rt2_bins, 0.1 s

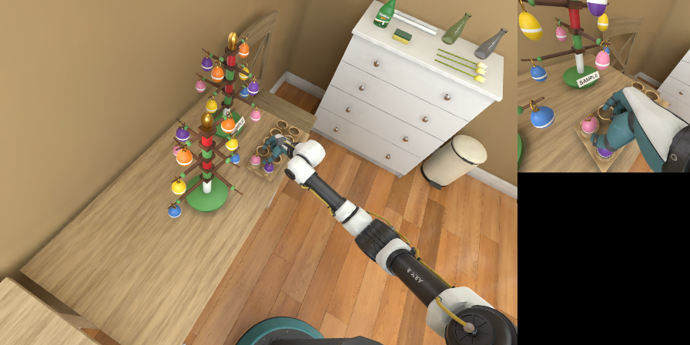R 565 -576 84, 43 25 -87, 50 -87 0, 34, tips 16 13 124, 15 80 125, 7 43 75, -10 40 66, -21 39 60. Base. Camera 411 20 904, 14 -52 -84, -86 -49 16

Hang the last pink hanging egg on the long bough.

0 132 131 121 128 128 128 164 128 128 128 128 128 128 128 128 128 128 128 128 128 128 128 128 128 128
